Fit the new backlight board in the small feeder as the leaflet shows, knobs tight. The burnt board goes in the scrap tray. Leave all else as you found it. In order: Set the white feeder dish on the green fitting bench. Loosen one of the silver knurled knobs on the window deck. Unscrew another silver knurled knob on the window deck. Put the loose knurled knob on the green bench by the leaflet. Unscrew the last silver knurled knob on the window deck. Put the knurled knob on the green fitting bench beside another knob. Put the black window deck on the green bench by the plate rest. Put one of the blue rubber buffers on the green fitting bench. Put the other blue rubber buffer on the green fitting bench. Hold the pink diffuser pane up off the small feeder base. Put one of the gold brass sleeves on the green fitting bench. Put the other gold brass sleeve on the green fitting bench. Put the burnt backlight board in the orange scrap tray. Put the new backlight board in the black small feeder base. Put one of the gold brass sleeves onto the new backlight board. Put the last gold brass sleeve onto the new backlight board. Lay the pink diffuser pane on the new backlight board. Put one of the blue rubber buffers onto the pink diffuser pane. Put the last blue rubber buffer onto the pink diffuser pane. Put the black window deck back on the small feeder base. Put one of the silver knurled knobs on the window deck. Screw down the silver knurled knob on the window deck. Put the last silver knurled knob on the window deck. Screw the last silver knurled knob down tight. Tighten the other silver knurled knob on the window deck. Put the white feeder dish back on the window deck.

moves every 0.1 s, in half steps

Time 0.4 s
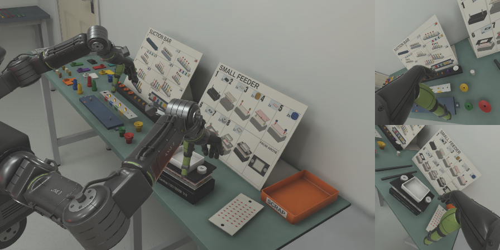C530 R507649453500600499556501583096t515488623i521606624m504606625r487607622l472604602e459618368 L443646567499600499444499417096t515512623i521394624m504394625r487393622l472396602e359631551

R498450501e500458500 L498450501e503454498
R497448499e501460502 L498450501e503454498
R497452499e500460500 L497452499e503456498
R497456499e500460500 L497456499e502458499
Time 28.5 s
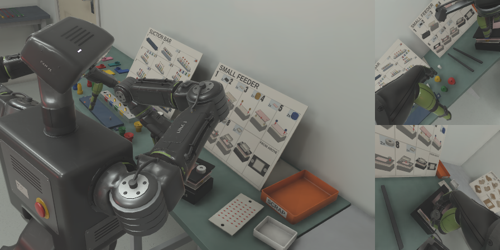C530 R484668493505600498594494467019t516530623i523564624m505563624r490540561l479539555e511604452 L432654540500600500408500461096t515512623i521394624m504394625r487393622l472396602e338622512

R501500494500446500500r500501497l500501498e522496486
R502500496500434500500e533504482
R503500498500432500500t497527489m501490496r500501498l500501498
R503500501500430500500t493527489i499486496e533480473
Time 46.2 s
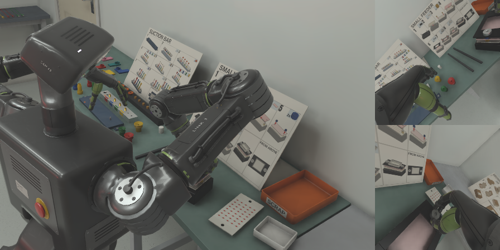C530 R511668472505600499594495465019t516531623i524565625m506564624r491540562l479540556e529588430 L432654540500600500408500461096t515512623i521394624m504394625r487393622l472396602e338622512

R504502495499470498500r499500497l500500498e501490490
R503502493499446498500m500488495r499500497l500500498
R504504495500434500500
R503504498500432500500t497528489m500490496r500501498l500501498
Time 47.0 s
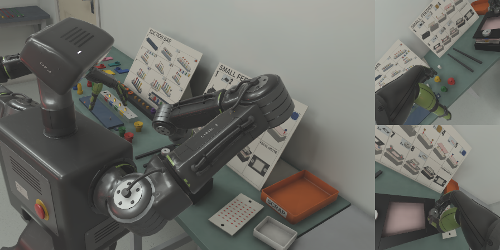C530 R511668471505600501593495536016t526532623i523567625m505559623r490541557l478541552e536585417 L432654540500600500408501461096t515512623i521394624m504394625r487393622l472396602e338622512

R501502506t485525490i498480494r500502499l500501499
hold
R501502506500500500500t494519494i499485496m501496498
R503500508499510506500t497507498i500495498m501499499r500499500l500499500
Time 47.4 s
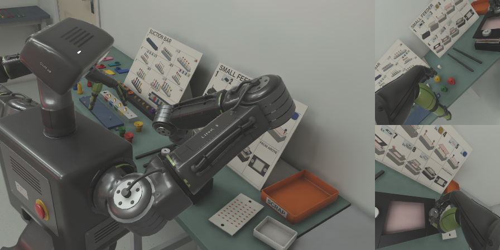C530 R511668470505600502593495538017t522532623i523568626m504559623r490543556l478542551e537585416 L432654540500600500408501461096t515512623i521394624m504394625r487393622l472396602e338622512

R503498508499526510500t501499500i500501500m500501500l500499501
R503498508500550507500t501497500i499503500m500503500r500499501
R501498506499566503500t502497499i499505500m500505500
R500498504500548500500t498493500i500506500m501511501r500499502l501498502
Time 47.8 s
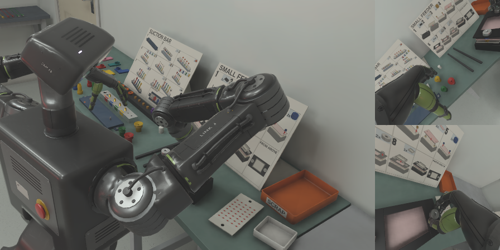C530 R511668471500600500600500505025t522527624i523571625m504563623r490542557l478541551e534586422 L432654540500600500408500461096t515512623i521394624m504394625r487393622l472396602e338622512

Rt494493500m501512501r500499506l501498503
Rt494495501i501500500m502510502l501499505
R501498494m501503501l501500504
Rt498500500i500498500m501499500r500500502l501499503
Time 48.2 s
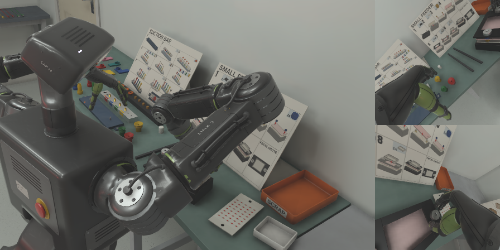C530 R511668472500600500600500497039t517521624i524573625m506575625r490541563l479539556e533586424 L432654540500600500408500461096t515512623i521394624m504394625r487393622l472396602e338622512

Rr500500502l500500502
R499500498501500497500t499512500i500488500m500489500r500500503l500500503
R501504497500500493500t499511500i500488500m500489500e484490512
R500506496499498491500t500507500i500495500m500492500l500500501e483492515
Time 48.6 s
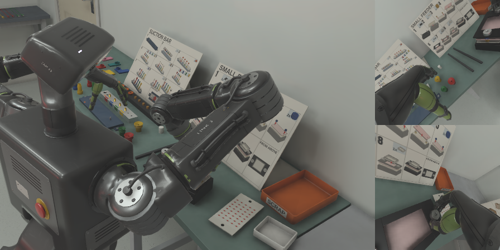C530 R511667472502600500600498497027t515526625i524567626m506568625r490541565l479539559e532585424 L432654540500600500408500461096t515512623i521394624m504394625r487393622l472396602e338622512

Rt501512497i499494498m500497498r500500499l500500499
Rt503529488i498485494m499489494r500500497l500500497
R502508496499498498500t505542478i496476490m499480489l501500497
Rt505541478i496476490r500500497
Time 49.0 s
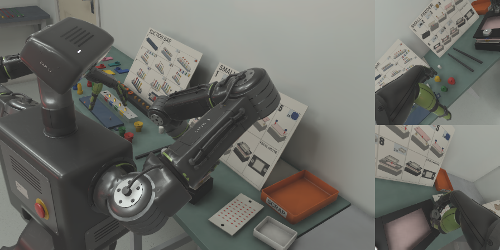C530 R511668472505600500600495499019t515531623i524565625m506564624r490541563l479539557e531585425 L432654540500600500408500461096t515512623i521394624m504394625r487393622l472396602e338622512

R504506495499498498500t506542478i496474489m499479490r500500497l501501497
R505506497499476498500
R505506497499440498500t505541478r500500497l500500498
R505506497500416500500m501481491r500500497l500500498
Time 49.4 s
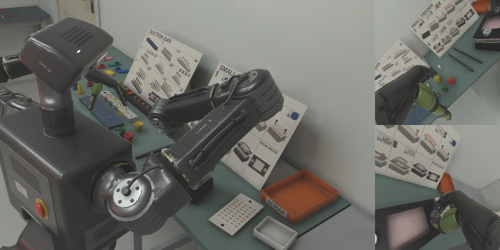C530 R511668472505600501598495519017t518531623i524565625m504563624r490541560l479540554e534585421 L431654540501600500408501461096t515512623i521394624m504394625r487393622l472396602e338622512

R505506497500406500500t502540479i496475490l500500498e545504421
R504504500500404500500t497539479m501484492r499501498l500501498
R500504504502402499500t491538480m500487493e545520402
R496504505502422499500t486534484i496478492m500492496r500501498l500501499
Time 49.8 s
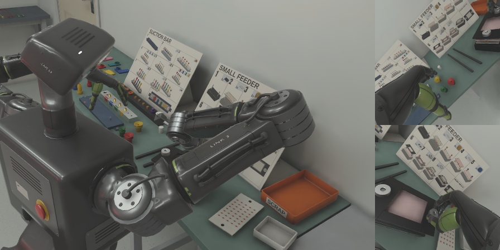C530 R512668471503600504565495576013t531533622i525565626m505556623r490541557l479540552e544587401 L432653539500600500408500461096t515512623i521394624m504394625r487393622l472396602e338622512

R493502504502458499500t481528488i496482494m501498498r500501498l500501499
R493502504t477525489i496483494
Rt476523490i497483494m501501499r500502499
Rt476522491i498483495
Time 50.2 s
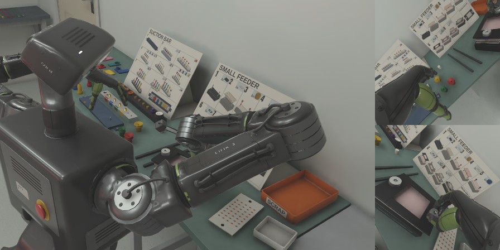C530 R512668471503600505551494586013t531534622i524567626m504557623r490542556l478541551e546588396 L432654540500600500408500461096t515512623i521394624m504394625r487393622l472396602e338622512

Rt477523490i497478492m502498498
Rt483525490i496479493m502494497
R504502502497508502500t501513496i498492498m500492497
R506498499491522505500t515502500i500505501m498493498
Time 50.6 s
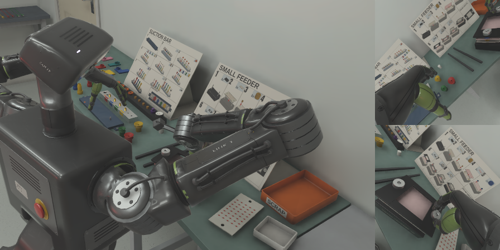C530 R510668472502600504552495586018t509531623i525562625m506566625r490543556l478541551e545588398 L431654540501600500408501461096t515512623i521394624m504394625r487393622l472396602e338622512

R506498499491552505500t516500500i500508501m499495498e475478551
R504498500496588505500t510499499i500508500m499499498
R500498500498610501500t504494500i499510500m500506500r500499502l500499501e445478605
R497498499500618500500t497492500m501510501r500498505l500499503
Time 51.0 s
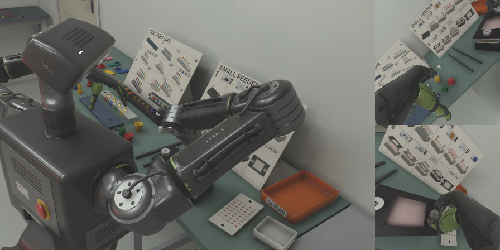C530 R512668471499600500584501554024t524528624i525570626m504563623r490543556l478541551e538584413 L432654540500600500408500461096t515512623i521394624m504394625r487393622l472396602e338622512

R499498498499618498500t493493501i499503500m502507502r500499504l501497504e447500589
R501500497498618501500t493497501i499498500r500498506l501499505
R501500497500588500500t495500501i499497500r500500504
R501498497499540498500t497501500l500500502
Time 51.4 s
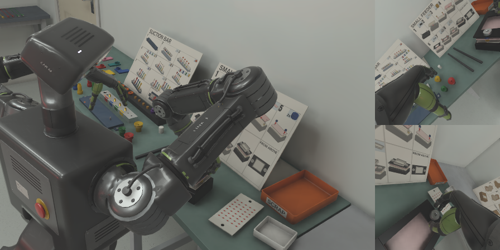C530 R511668472500600501594500467037t517521625i524574626m506572625r490541563l479539557e530585427 L432654540500600500408500461096t515512623i521394624m504394625r487393622l472396602e338622512

R500498496i500499500r500500502l500500502
hold
R501498497500500500500l500500502
Rr500499501
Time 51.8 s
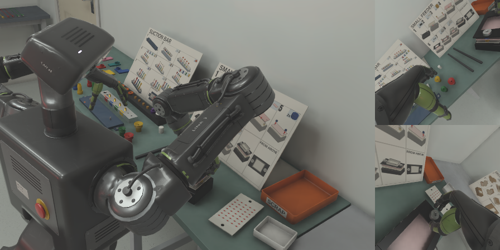C530 R511667472501600500593499463036t515521624i524573626m506572625r490541565l479539559e529585428 L432654540500600500408500461096t515512623i521394624m504394625r487393622l472396602e338622512

R500500500t500507500i500492500m500493500r500499501
R500502500499500494500t500504499i500497499m500498499
R500504500496498490500t501514497i499492498m500493498r500500499l501500498
Rt500504500i500494500m500495500r500500501l501500500
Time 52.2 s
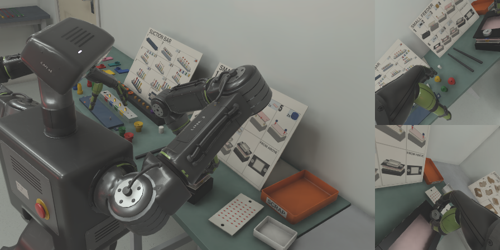C530 R511667472504600499593496464026t515526624i523567625m506568624r491540565l479539559e527585430 L432654540500600500408500461096t515512623i521394624m504394625r487393622l472396602e338622512

Rt500499501i500497501m500497501
Rt500503500i500499500m500499500r499500500l500500501
R501506497500498500500t501516495i499495497m500495497r500500498l500500498
R501506497499496498500t503527490i498489496m500490495r500500497
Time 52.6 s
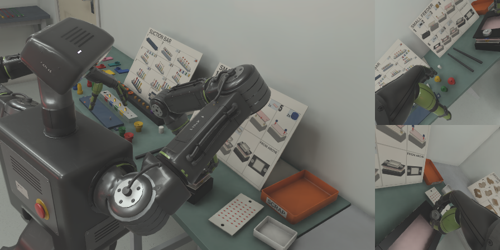C530 R511667472505600499593495464022t515528624i524565625m506565625r490540565l479539559e527585430 L432654540500600500408500461096t515512623i521394624m504394625r487393622l472396602e338622512

R502504496499488498500t503528489i498488496m500489495r500500497l501500497
R502504496499466498500t503528490i498486496m500487495r500500497e503490489
R505504497500446500500t502527490i498485495r500500497l501500498
R505504497500434500500r500500497l500500498
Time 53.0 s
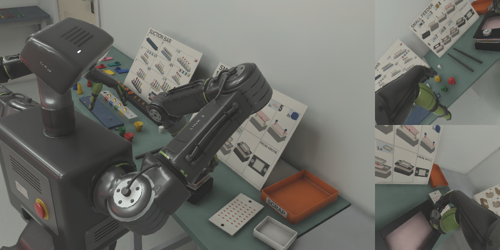C530 R511668472505600500599495486020t518530623i523565625m506564624r490540562l479539556e528584427 L432654540500600500408500461096t515512623i521394624m504394625r487393622l472396602e338622512

R503504498500432500500t500527489r500500497l500500498
R503504498499432498500e524492459
R503504498499438498500r500501498l500501498
R503504498499460498500
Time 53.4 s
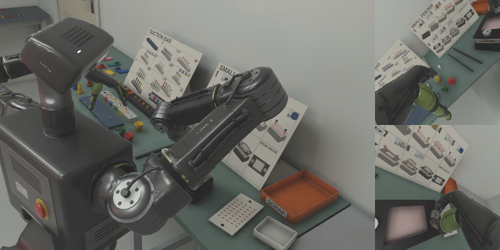C530 R511668472505600502594495533020t517530623i523565625m506564624r491540559l479539553e534582418 L432654540501600500408501461096t515512623i521394624m504394625r487393622l472396602e338622512

hold
Rt499527489r499501498l500501499
hold
R503502498500492500500
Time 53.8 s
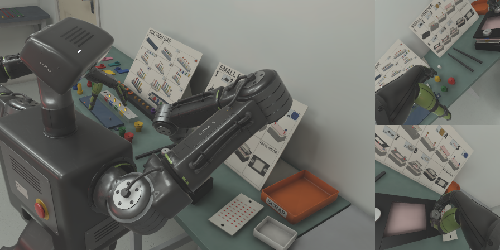C530 R511668472505600502592495539020t517530623i523565625m506564624r490541557l479541552e535582417 L432654540500600500408500461096t515512623i521394624m504394625r487393622l472396602e338622512

R504498500497460507500t499526490i499487496r500502499l500501499
R504496500494428509500e542510420
R504494500496412505500
R503494498501410502500t502525491i498489497m499489496e539522408
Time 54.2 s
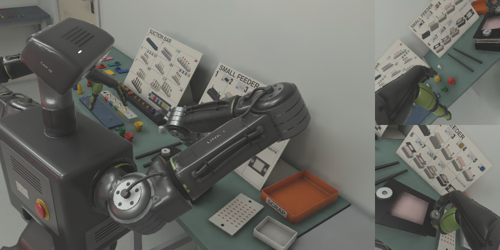C530 R511667472500600499567501575020t514530624i524564625m506564624r490543556l478542551e542585403 L432654540500600500408500461096t515512623i521394624m504394625r487393622l472396602e338622512

R502496499503410501500t502524492i498490497
R502496499502412499500t502523492m500490496
R502496499502422499500t502522492e510512444
R502496499500430500500t502521493i499491497m500491496
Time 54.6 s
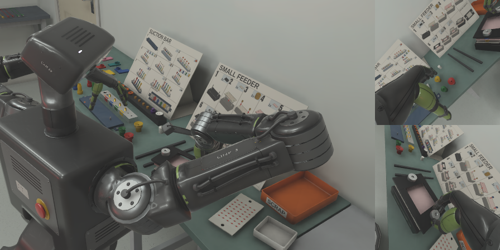C530 R511667472500600500517500599020t514530624i524564625m506564625r490543556l478542551e547589388 L432654540500600500408500461096t515512623i521394624m504394625r487393622l472396602e338622512

R502496499500434500500t502520493
R502494499503438501500t502521493e516534481
R500494500503440501500t502522492i498490497m500490496e528564485
R502494499501436502500
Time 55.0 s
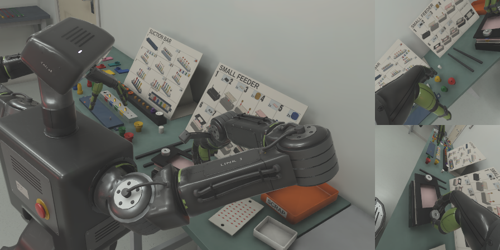C530 R511667472500600500465500594020t514529624i524564625m506564624r490543556l478542551e550596384 L432654540500600500408500461096t515512623i521394624m504394625r487393622l472396602e338622512

R502494499501432502500
R500494500502426499500
R499494498502420499500
R499494498502414499500e503534555
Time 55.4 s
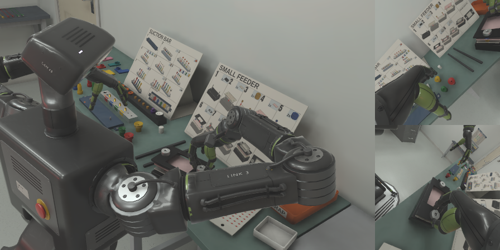C530 R512668472500600500422500563020t514530624i524564625m506565625r490543556l478542551e554608388 L432654540500600500408500461096t515512623i521394624m504394625r487393622l472396602e338622512

R499494498500410500500
R499494498500410500500e491516576
R499494498502410499500
R499494498502412499500t503522492
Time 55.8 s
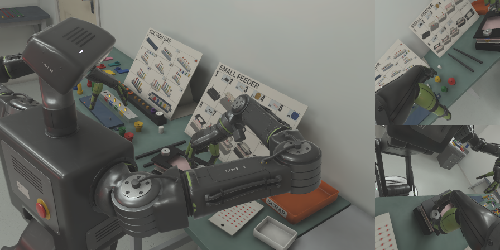C530 R512667472500600500400500501020t515530624i524564625m506565625r490543556l478542551e552613403 L432654540500600500408500461096t515512623i521394624m504394625r487393622l472396602e338622512

R499496498500412500500e474502580
R498496497501412497500
R498496497501412497500
R500496496501416497500e468494562
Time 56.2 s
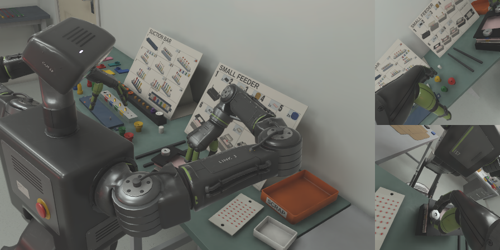C530 R512667472499600500419499441020t515529624i524564625m506564624r490543556l478542551e547614418 L432654540500600500408500461096t515512623i521394624m504394625r487393622l472396602e338622512

R500496496499446498500
hold
hold
R500496496501514497500t501517495i499493498m500493498
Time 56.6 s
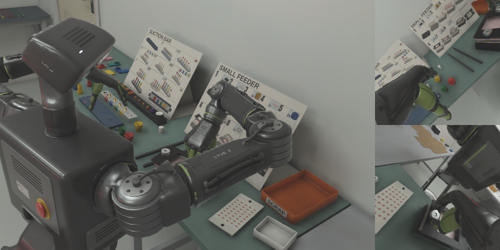C530 R512667472499600499436499423020t516529624i524564625m506564624r490543556l478542551e544613423 L432654540500600500408500461096t515512623i521394624m504394625r487393622l472396602e338622512

R500496496501534497500t500506498i500498499m500498499
R500496496502566499500t500499500i500501500m500501500
R501496497500596500500t501497500i500503500m500503500e533496428
R502496496500612500500t501496500i500505500m500505500
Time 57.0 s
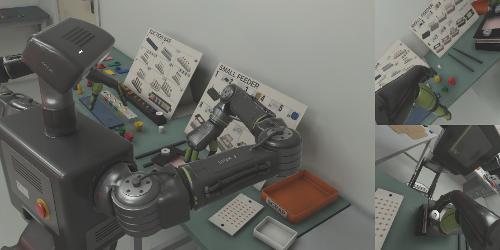C530 R511667472500600500409500459024t515527624i524566625m506566625r490543556l478542551e549613414 L432654540500600500408500461096t515512623i521394624m504394625r487393622l472396602e338622512

R502498496500614500500e531488401
R502500496500614500500t501497500i500502500m500502500r500500501l500500501
R501500497500614500500t500498500m500501500r500498504l500498504e514476404
R499498498501604502500i500501500r500499503l500499503
